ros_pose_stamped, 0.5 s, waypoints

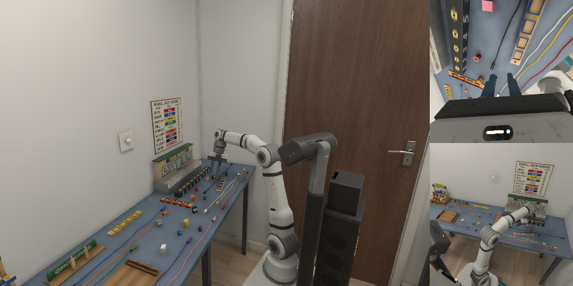R 517 -84 110, 0 34 -94, -73 -64 -23, 26. Base. Camera -205 836 622, 59 -76 -27, -79 -61 -1
pose: {position: {x: 0.5173, y: -0.0842, z: 0.1100}, orientation: {x: -0.903, y: 0.392, z: 0.070, w: 0.158}}
gripper: {position: 0.0258}
base: {forward: 0.0000, left: 0.0000, turn_left: 0.000}

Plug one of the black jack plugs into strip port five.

pose: {position: {x: 0.5362, y: -0.0537, z: 0.0764}, orientation: {x: -0.763, y: 0.549, z: 0.261, w: 0.220}}
base: {forward: 0.0001, left: 0.0000, turn_left: 0.000}
